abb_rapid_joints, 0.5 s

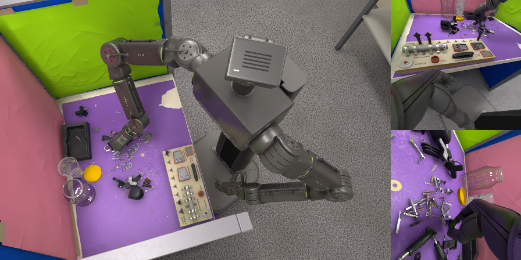R joints 60 55 -121 109 -8 -63 79, 418 -289 36, 16 -46 -87, 94 33 0, 2, tips 13 28 104, 13 48 105, 5 37 56, -8 35 49, -18 34 45. L joints -48 41 -17 126 45 -42 19, 120 127 41, -48 -49 -73, -88 30 38, 81, tips 13 10 103, 18 -89 104, 3 -90 105, -11 -90 102, -24 -88 86. Torso joints 806. Base. Camera 457 249 1385, -25 -26 -93, -79 61 4
T_ROB_R: MoveAbsJ [59.8,54.5,-120.7,108.5,-8.4,-63.0,79.4], vmax, fine, tool0;
T_ROB_R: g_MoveTo 2.2;
T_ROB_R: Set_thumb [13.0,27.6,104.3];
T_ROB_R: Set_index [13.5,47.7,105.2];
T_ROB_R: Set_middle [5.4,37.1,55.7];
T_ROB_R: Set_ring [-8.0,34.6,49.5];
T_ROB_R: Set_little [-17.9,34.0,45.1];
T_ROB_L: MoveAbsJ [-48.0,41.3,-17.3,126.0,45.2,-42.3,19.1], vmax, fine, tool0;
T_ROB_L: g_MoveTo 80.6;
T_ROB_L: Set_thumb [12.7,10.4,103.3];
T_ROB_L: Set_index [17.7,-89.0,104.3];
T_ROB_L: Set_middle [3.3,-89.5,105.2];
T_ROB_L: Set_ring [-10.5,-90.1,102.1];
T_ROB_L: Set_little [-23.7,-87.9,85.7];
Set_torso [806.1];
Set_base [0.0,0.0,0.0];

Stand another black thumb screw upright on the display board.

T_ROB_R: MoveAbsJ [60.7,55.5,-120.4,110.2,-7.6,-63.4,78.2], vmax, fine, tool0;
T_ROB_R: g_MoveTo 0.0;
T_ROB_R: Set_thumb [13.7,34.0,102.5];
T_ROB_R: Set_index [14.4,42.4,103.6];
T_ROB_R: Set_middle [5.2,37.0,56.0];
T_ROB_R: Set_ring [-8.0,34.7,49.2];
T_ROB_R: Set_little [-17.7,34.1,45.1];
Set_base [-0.1,-0.1,0.0];
